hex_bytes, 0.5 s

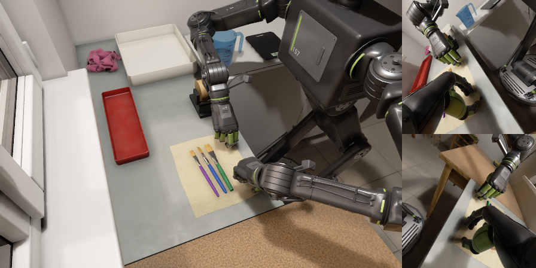R 95 728 590, -1 100 1, 30 1 -95, 25, tips 15 27 124, 24 67 125, 7 66 125, -10 41 66, -21 39 60. L 154 728 418, 0 100 1, 37 1 -93, 26, tips 16 -25 125, 24 -66 126, 6 -66 125, -10 -40 66, -21 -39 59. Base. Camera 743, 1 77 64, 100 -1 0

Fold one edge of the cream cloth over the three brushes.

802830807800800800DFF8038398018017A78028007928018008008008008008008017C77FC800800800F4480281F8048028827F880086E801800800800800800800800800800
